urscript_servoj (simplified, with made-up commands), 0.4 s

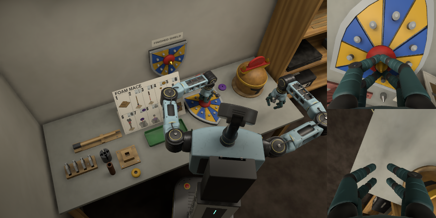R joints 109 67 -112 96 97 -85 -28, 482 -361 135, 0 0 -100, 56 83 0, 22, tips 19 -19 131, 19 19 131, -19 19 131, -19 -19 131. L joints 85 16 -95 71 -93 83 -161, 538 53 59, 0 0 -100, -80 59 0, 0, tips 19 3 130, 19 -7 131, -19 -3 130, -19 5 131. Torso joints 616. Base. Camera -535 237 1515, 56 5 -83, 8 -100 0
right: servoj([1.9101, 1.1625, -1.9532, 1.6828, 1.6927, -1.4894, -0.4910])
right: rq_move(205)
right: set_thumb([0.019, -0.019, 0.131])
right: set_index([0.019, 0.019, 0.131])
right: set_middle([-0.019, 0.019, 0.131])
right: set_ring([-0.019, -0.019, 0.131])
left: servoj([1.4882, 0.2832, -1.6518, 1.2449, -1.6174, 1.4438, -2.8099])
left: rq_move(255)
left: set_thumb([0.019, 0.003, 0.130])
left: set_index([0.019, -0.007, 0.131])
left: set_middle([-0.019, -0.003, 0.130])
left: set_ring([-0.019, 0.005, 0.131])
set_torso([0.616])
set_base([0.000, 0.000, 0.0000])

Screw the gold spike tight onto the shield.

right: servoj([1.9107, 1.1636, -1.9531, 1.6840, 1.6925, -1.4897, -0.4908])
right: rq_move(206)
left: servoj([1.4899, 0.2815, -1.6529, 1.2446, -1.6165, 1.4458, -2.9132])
left: set_index([0.019, -0.004, 0.129])
left: set_middle([-0.019, -0.002, 0.129])
left: set_ring([-0.019, 0.002, 0.129])
set_base([0.000, 0.000, -0.0001])
